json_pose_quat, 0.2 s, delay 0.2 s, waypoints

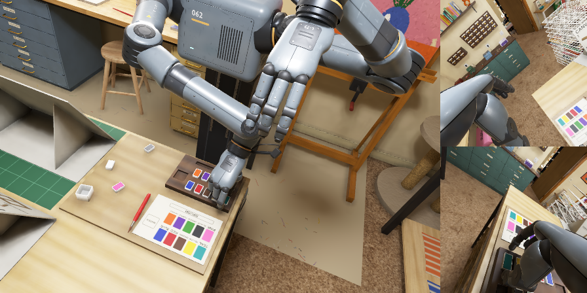R 444 219 43, 0 1 -100, 98 -18 0, 23, tips 16 20 123, 26 75 125, 6 44 73, -13 41 64. L 538 279 454, 0 0 -100, -100 0 0, 96, tips 17 13 122, 29 -106 123, 6 -107 125, -18 -107 121. Camera 949 338 742, -68 -21 -70, -42 90 14
{"right": {"position": [0.444, 0.219, 0.043], "rotation": [0.005, -0.768, -0.640, -0.003], "gripper": 0.023, "thumb": [0.016, 0.020, 0.123], "index": [0.026, 0.075, 0.125], "middle": [0.006, 0.044, 0.073], "ring": [-0.013, 0.041, 0.064]}, "left": {"position": [0.538, 0.279, 0.454], "rotation": [0.001, 0.707, -0.707, 0.000], "gripper": 0.096, "thumb": [0.017, 0.013, 0.122], "index": [0.029, -0.106, 0.123], "middle": [0.006, -0.107, 0.125], "ring": [-0.018, -0.107, 0.121]}}

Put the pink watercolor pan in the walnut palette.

{"right": {"position": [0.456, 0.184, 0.059], "rotation": [0.004, -0.763, -0.646, -0.001], "thumb": [0.017, 0.019, 0.123], "index": [0.026, 0.073, 0.125], "middle": [0.006, 0.044, 0.075], "ring": [-0.013, 0.041, 0.066]}, "left": {"position": [0.538, 0.279, 0.453]}}
